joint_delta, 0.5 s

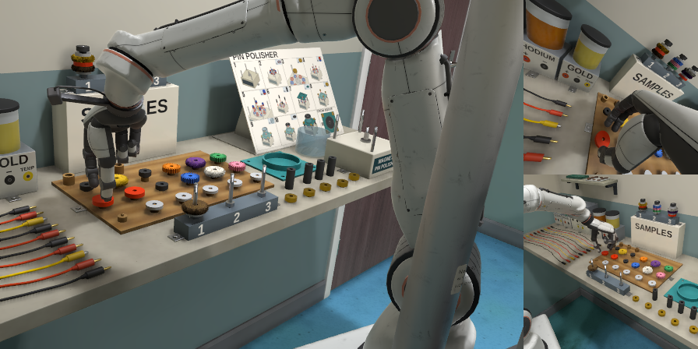R joints -39 12 100 -49 52 49, 590 331 49, -1 0 -100, 100 -6 -1, 43, tips 21 34 176, 33 99 178, 9 98 178, -14 57 94, -31 55 85. Torso joints 394. Base. Camera -360 558 463, 80 -49 -36, -49 -87 10

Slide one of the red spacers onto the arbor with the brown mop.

R500513520488469538501t500500500i500499500m500500500r499500500l501500500
